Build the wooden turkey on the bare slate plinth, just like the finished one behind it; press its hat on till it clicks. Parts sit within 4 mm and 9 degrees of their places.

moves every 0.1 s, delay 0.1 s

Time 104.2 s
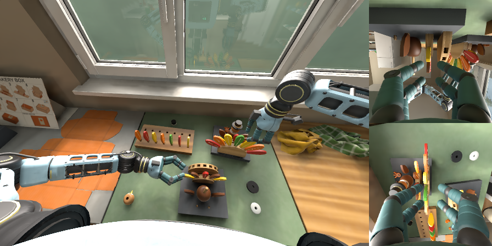C551 R562604312497600501473500404028t519478631i519522631m481522631r481478631e616545256 L492633287596525489511501599024t519520631i519480631m481482631r481518631e380578265

R414518521507551510500 L441448541505500544500
R412522521508551509500 L439448544506499547500
R411525520509551508500 L438449546507498549500
R410526521511551507500 L437450547507498550500
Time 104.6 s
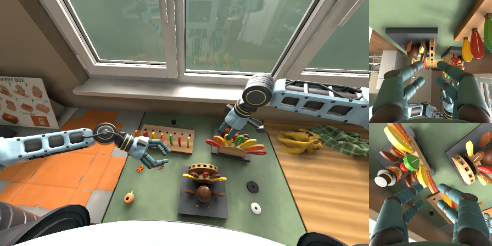C551 R538609319491599510428501430028t519478631i519522631m481522631r481478631e605543271 L474618298578562489513501599024t519520631i519480631m481480631r481520631e374559260

R410526520511551506500e420506550 L438450546506498550500
R412526520512549505500e412508543 L441450545506498548500
R421524518511544504500 L448454539505498543500
R433522515510537503500 L457460532504499537500
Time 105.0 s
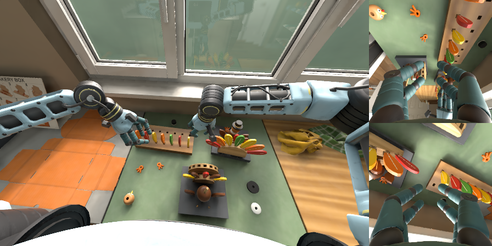C551 R511617326496597524403502477028t519478631i519522631m481522631r481478631e582544287 L455604312538592495511501599024t519520631i519480631m481480631r481520631e376553264

R451519510508527502500 L468470523503500528500
R469516505506518501500 L479479515502500520500
R484512502504510501500 L489487508502500512500
R493509501 L495493504501500507500
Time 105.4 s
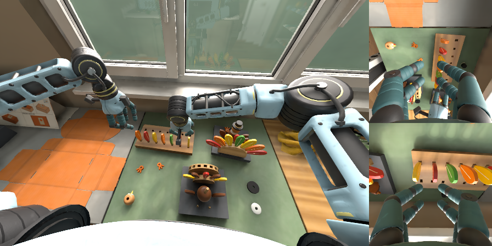C552 R493624330504595532401501511028t519478631i519522631m481522631r481478631e562549293 L442595321506600499510500600024t519520631i519480631m481480631r481520631e381547272

hold
R500503500
hold
R501501499
